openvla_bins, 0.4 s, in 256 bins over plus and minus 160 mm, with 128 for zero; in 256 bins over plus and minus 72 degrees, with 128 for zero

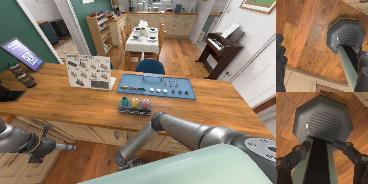R -78 573 670, -2 66 75, 81 -43 39, 38, tips 0 -29 145, 23 102 130, 0 27 147, -23 103 129. L -404 304 466, 0 67 75, 98 -16 15, 126, tips 0 76 145, 23 -74 147, 0 -74 147, -23 -74 147. Base. Camera 1589, 0 -67 -75

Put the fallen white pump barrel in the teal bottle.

88 154 91 128 121 132 78 128 128 128 128 128 128 128 128 128 128 128 128 128 128 128 128 128 128 255 128 128 128 128 128 128 128 128 128 128 128 128 128 128 128
